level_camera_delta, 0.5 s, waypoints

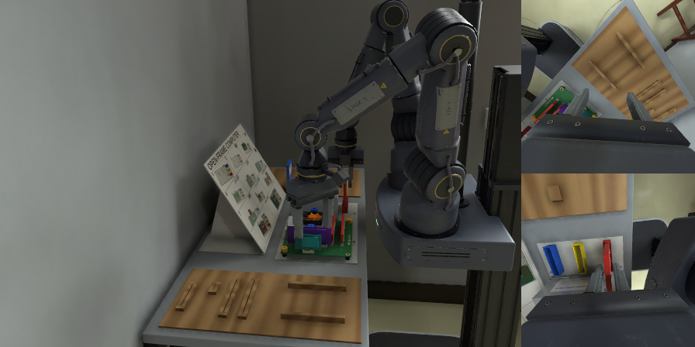R 243 592 1463, 0 100 -1, 98 0 -18, 19. L 93 504 992, 0 100 0, -85 0 -53, 70. Base. Camera 679, -2 35 94, 100 5 0

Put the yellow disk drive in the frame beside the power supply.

R500488500 L500500500
